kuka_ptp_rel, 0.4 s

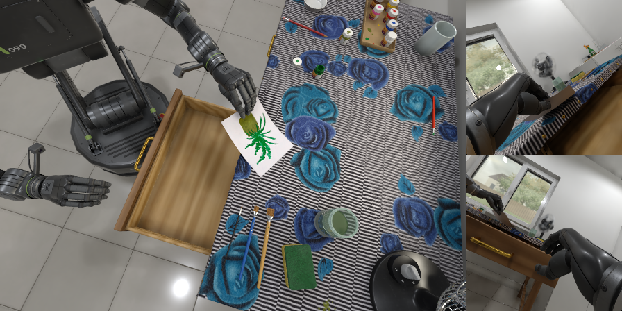R joints 34 50 -55 114 -151 -13 -159, 467 -36 702, 41 75 -51, 38 37 85, 32, tips 15 23 125, 21 70 125, 4 70 125, -12 71 122, -28 73 109. L joints -12 29 26 136 9 -23 29, 476 390 790, 81 10 -57, -57 -7 -82, 0, tips 15 -39 126, 21 -52 126, 4 -49 126, -12 -47 122, -28 -49 110. Torso joints 114. Camera 713 187 1340, -24 21 -95, 48 88 7

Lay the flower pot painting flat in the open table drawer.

R: GRIP(31.8)
L: PTP_REL {A1 0.48, A2 13.62, A3 -2.66, A4 0.95, A5 9.58, A6 0.79, A7 2.35}
L: SET_thumb({thumb_x 0.2, thumb_y -2.6, thumb_z -0.6})
L: SET_index({index_x 0.4, index_y -1.6, index_z 0.0})
